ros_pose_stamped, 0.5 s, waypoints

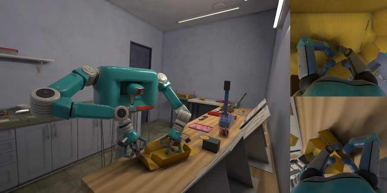R 415 -127 48, 36 32 -88, -93 15 -32, 5, tips 0 1 122, 20 0 91, 0 19 91, -20 0 91. L 406 56 14, 0 -51 -86, 69 -62 37, 6, tips 0 0 123, 19 0 91, 0 -19 91, -19 0 91. Base. Camera 909 -446 399, -82 56 -13, 55 83 5
right_pose: {position: {x: 0.4153, y: -0.1270, z: 0.0484}, orientation: {x: -0.653, y: 0.716, z: 0.000, w: 0.248}}
right_gripper: {position: 0.0046}
right_thumb: {thumb_x: 0.0000, thumb_y: 0.0010, thumb_z: 0.1225}
right_index: {index_x: 0.0196, index_y: 0.0000, index_z: 0.0908}
right_middle: {middle_x: 0.0000, middle_y: 0.0190, middle_z: 0.0905}
right_ring: {ring_x: -0.0196, ring_y: 0.0000, ring_z: 0.0908}
left_pose: {position: {x: 0.4059, y: 0.0563, z: 0.0138}, orientation: {x: 0.896, y: 0.359, z: -0.097, w: 0.244}}
left_gripper: {position: 0.0055}
left_thumb: {thumb_x: 0.0000, thumb_y: -0.0002, thumb_z: 0.1228}
left_index: {index_x: 0.0190, index_y: 0.0000, index_z: 0.0913}
left_middle: {middle_x: 0.0000, middle_y: -0.0191, middle_z: 0.0912}
left_ring: {ring_x: -0.0190, ring_y: 0.0000, ring_z: 0.0913}
base: {forward: 0.0000, left: 0.0000, turn_left: 0.000}

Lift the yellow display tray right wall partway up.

right_pose: {position: {x: 0.4162, y: -0.0799, z: 0.0811}, orientation: {x: -0.667, y: 0.714, z: -0.032, w: 0.209}}
right_gripper: {position: 0.0058}
right_thumb: {thumb_x: 0.0000, thumb_y: 0.0005, thumb_z: 0.1228}
right_index: {index_x: 0.0197, index_y: 0.0000, index_z: 0.0907}
right_middle: {middle_x: 0.0000, middle_y: 0.0191, middle_z: 0.0910}
right_ring: {ring_x: -0.0197, ring_y: 0.0000, ring_z: 0.0907}
left_pose: {position: {x: 0.4050, y: 0.0582, z: 0.0055}, orientation: {x: 0.896, y: 0.362, z: -0.099, w: 0.237}}
left_gripper: {position: 0.0074}
left_thumb: {thumb_x: 0.0000, thumb_y: 0.0017, thumb_z: 0.1247}
left_index: {index_x: 0.0191, index_y: 0.0000, index_z: 0.0912}
left_middle: {middle_x: 0.0000, middle_y: -0.0192, middle_z: 0.0911}
left_ring: {ring_x: -0.0191, ring_y: 0.0000, ring_z: 0.0912}
